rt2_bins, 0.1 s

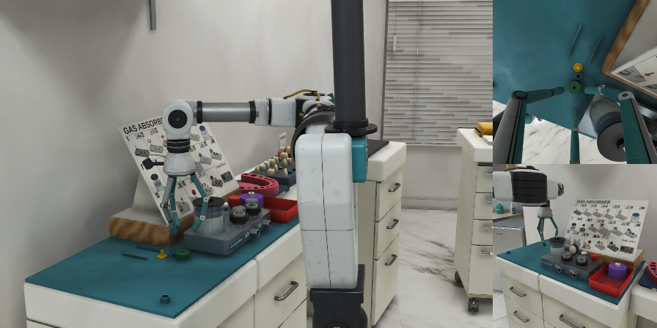R 437 -441 98, -1 0 -100, -35 -94 0, 48, tips 0 -30 199, 26 15 200, -26 15 199. Base. Camera -52 1101 665, 20 -95 -24, -98 -20 -1

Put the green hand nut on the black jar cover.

0 128 129 121 128 128 128 185 128 128 128 128 128 128 128 128 128 128 128 128
